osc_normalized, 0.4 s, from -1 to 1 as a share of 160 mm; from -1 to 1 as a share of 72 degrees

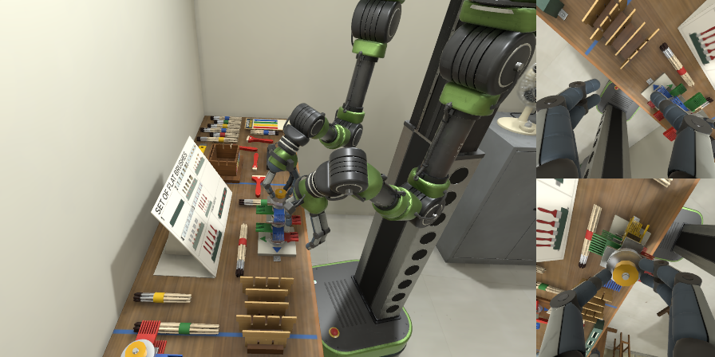R 427 38 228, 0 0 -100, -95 -31 0, 38, tips 0 -28 145, 12 26 146, -12 28 146. L 428 243 259, 10 0 -99, 46 -89 4, 69, tips 0 44 145, 12 -43 146, -12 -43 146. Base. Camera 642 749 808, -19 -79 -59, -98 21 4

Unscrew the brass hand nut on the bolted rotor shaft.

[-0.024, 0.058, -0.003, 0.000, 0.000, 0.000, 0.29, 0.000, 0.000, 0.000, 0.000, 0.000, 0.000, 0.000, 0.000, 0.000, 0.000, 0.000, 0.000, 0.000, 0.000, 0.000, -0.11, 0.000, 0.000, 0.000, 0.000, 0.000, 0.000, 0.000, 0.000, 0.000, 0.000, 0.000, 0.000]
